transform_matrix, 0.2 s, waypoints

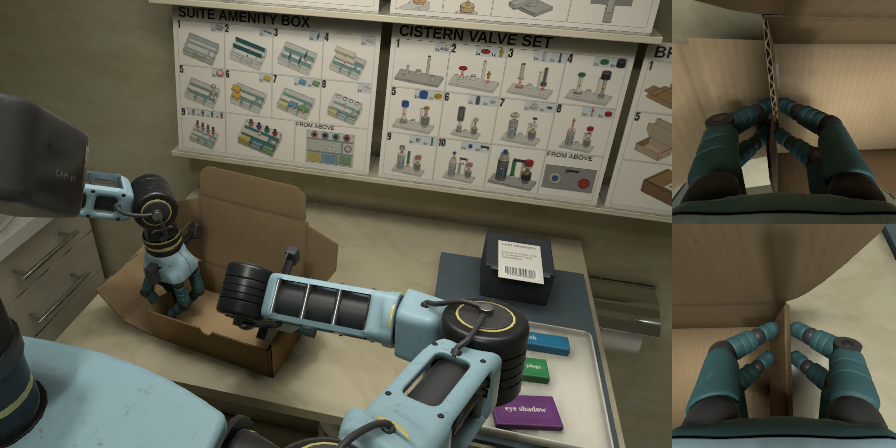R 527 -75 47, 66 -10 -74, -16 -99 -1, 8, tips 19 -12 128, 19 13 128, -19 13 128, -19 -18 129. L 521 137 21, 5 -5 -100, -17 -99 4, 0, tips 19 0 129, 19 -14 129, -19 -21 128, -19 -6 127. Base. Camera -146 -289 690, 82 18 -55, 23 -97 2
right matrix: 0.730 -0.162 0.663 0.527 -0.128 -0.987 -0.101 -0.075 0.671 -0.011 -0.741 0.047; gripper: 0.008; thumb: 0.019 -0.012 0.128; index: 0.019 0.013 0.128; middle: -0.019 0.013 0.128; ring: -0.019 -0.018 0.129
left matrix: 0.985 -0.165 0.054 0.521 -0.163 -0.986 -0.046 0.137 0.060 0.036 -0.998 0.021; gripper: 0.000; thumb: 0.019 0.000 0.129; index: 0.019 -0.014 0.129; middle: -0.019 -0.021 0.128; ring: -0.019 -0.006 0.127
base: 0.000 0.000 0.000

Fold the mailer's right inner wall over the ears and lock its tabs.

right matrix: 0.612 -0.165 0.774 0.524 -0.115 -0.986 -0.119 -0.075 0.783 -0.016 -0.622 0.037; gripper: 0.000; thumb: 0.019 -0.009 0.127; index: 0.019 0.003 0.125; middle: -0.019 0.004 0.125; ring: -0.019 -0.003 0.124
left matrix: 0.985 -0.164 0.053 0.522 -0.161 -0.986 -0.045 0.136 0.060 0.036 -0.998 0.021; thumb: 0.019 -0.008 0.125; index: 0.019 -0.002 0.124; middle: -0.019 -0.012 0.126; ring: -0.019 -0.014 0.122
